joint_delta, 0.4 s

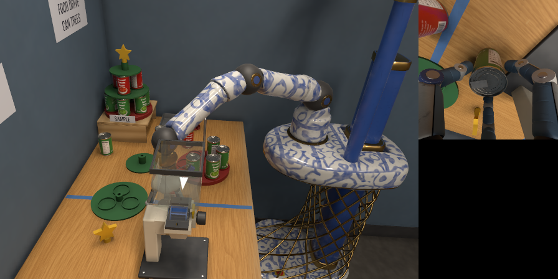R joints -27 66 19 53 -20 63 -54, 572 356 73, 1 0 -100, -13 99 -1, 56, tips 0 -35 147, 32 18 147, -31 18 147. Torso joints 574. Base. Camera 447 1103 797, 0 -85 -53, -100 -3 5

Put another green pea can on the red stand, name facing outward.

R500499500501500500500476t500517495i480488493m520488493 B500500500
